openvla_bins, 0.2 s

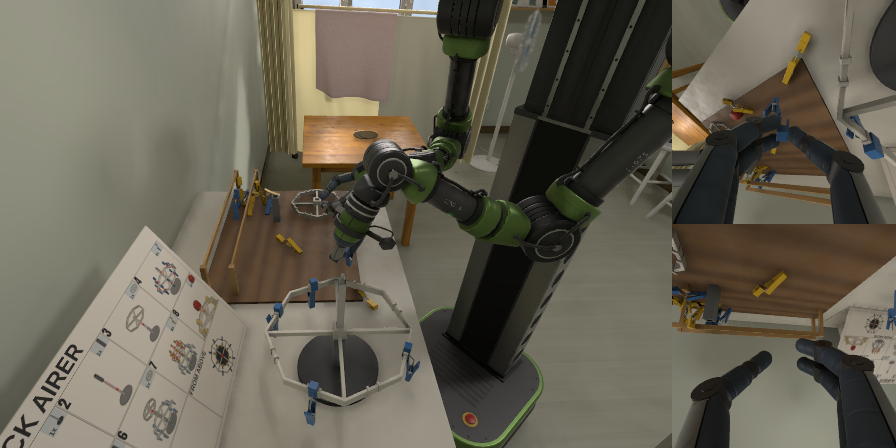R -21 -57 915, -86 49 17, 23 66 -71, 26, tips 0 -22 145, 12 21 147, -12 21 147. L 20 55 799, -12 48 87, -58 68 -45, 6, tips 0 11 145, 12 -12 146, -12 -11 146. Base. Camera 662, 3 -81 -58

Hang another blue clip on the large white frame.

112 122 139 91 154 144 53 128 128 128 128 128 128 128 128 128 141 136 106 97 104 115 0 128 128 128 128 128 128 128 128 128 128 128 128
